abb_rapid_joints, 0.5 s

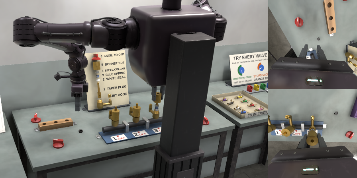R joints 95 29 -122 134 -65 -17 4, 263 -105 160, 1 0 -100, 11 -99 0, 35. L joints 97 76 -124 132 -68 -16 -150, 301 284 156, 0 0 -100, 93 -38 0, 32. Torso joints 846. Base. Camera -1121 741 896, 82 -42 -40, -43 -90 6
T_ROB_R: MoveAbsJ [95.4,28.5,-121.5,134.3,-65.3,-16.6,4.4], vmax, fine, tool0;
T_ROB_R: g_MoveTo 35.0;
T_ROB_L: MoveAbsJ [97.2,75.6,-124.4,131.5,-67.5,-16.4,-150.0], vmax, fine, tool0;
T_ROB_L: g_MoveTo 32.0;
Set_torso [846.4];
Set_base [0.0,0.0,0.0];

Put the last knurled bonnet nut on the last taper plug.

T_ROB_R: MoveAbsJ [90.9,27.5,-124.4,130.1,-62.3,-21.0,0.8], vmax, fine, tool0;
T_ROB_R: g_MoveTo 31.0;
Set_base [0.2,0.2,0.0];
